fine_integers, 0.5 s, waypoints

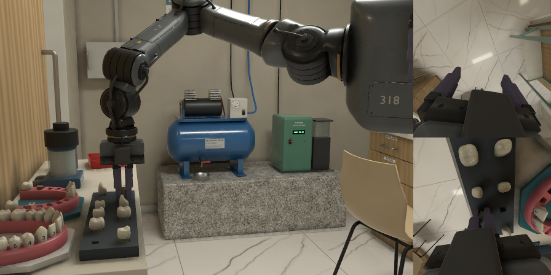R 231 -612 40, 1 0 -100, 57 -82 0, 13. L 321 12 320, 0 0 -100, 0 -100 0, 94. Base. Camera 1015 -56 333, -90 -40 -17, -41 91 0
23098,-61190,3968,-29962,-9370,-117,1267,32073,1223,31954,-31412,-18,10,9400,0,0,0

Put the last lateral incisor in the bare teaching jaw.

23364,-61561,8592,-30051,-9108,-115,663,32073,1222,31955,-31412,-17,10,9400,5,4,2
